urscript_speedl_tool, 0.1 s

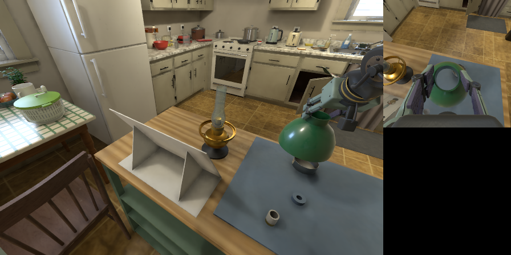R 378 245 417, 23 75 63, 94 0 -34, 57. Base. Head 29 35. Camera 1364, 0 58 81, 100 0 0

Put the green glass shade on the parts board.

speedl(in_tool([-0.130, 0.189, 0.081, -0.12, 0.03, 0.16]), a=5)
rq_move(154)
set_base([0.000, 0.000, 0.00])
set_head([0.00, 0.00])
